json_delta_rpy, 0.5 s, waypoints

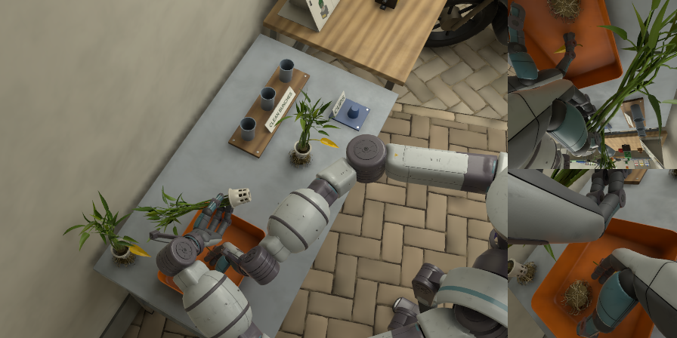R 751 434 67, 37 67 -64, 42 -74 -53, 91, tips 21 3 154, 30 113 155, 5 114 155. L 806 274 229, 20 -98 2, 34 9 94, 20, tips 22 -36 153, 34 -78 154, 9 -76 154. Base. Camera 426 689 1598, 24 -37 -90, -82 -57 2

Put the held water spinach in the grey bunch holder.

{"right": {"position": {"x": -18.7, "y": -44.2, "z": 46.9}, "rotation": {"roll": 0.7, "pitch": -2.7, "yaw": -0.1}, "grip": 0.74, "thumb": {"thumb_x": 0.0, "thumb_y": 1.6, "thumb_z": 0.0}, "index": {"index_x": 0.0, "index_y": -2.6, "index_z": 0.0}, "middle": {"middle_x": 0.0, "middle_y": -3.1, "middle_z": 0.0}}, "left": {"position": {"x": -0.1, "y": 0.0, "z": 0.3}, "grip": 0.05, "thumb": {"thumb_x": 3.5, "thumb_y": -29.0, "thumb_z": -9.9}, "index": {"index_x": -2.5, "index_y": 17.1, "index_z": -6.4}, "middle": {"middle_x": -1.3, "middle_y": 14.0, "middle_z": -6.6}}, "base": {"forward": 0.0, "left": -0.1, "turn_left": 0.0}}
